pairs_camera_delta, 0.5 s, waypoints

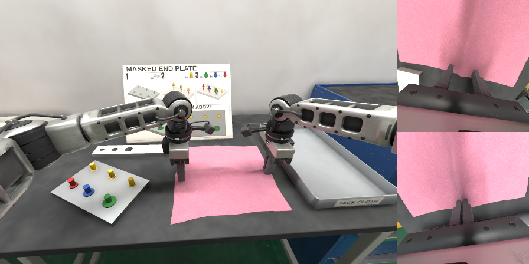R 216 117 537, 0 85 53, -6 -53 85, 3. L -51 116 519, 0 85 53, 7 53 -85, 44. Base. Camera 1215, 0 -85 -53

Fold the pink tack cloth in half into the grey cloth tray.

R: position x=+1 y=+3 z=+1 rotation rx=-0.1 ry=+0.1 rz=+0.0 grip=+1 | L: position x=+0 y=+10 z=+7 rotation rx=+0.0 ry=-1.1 rz=-0.7 | base forward=+0 left=+0 turn_left=+0.0
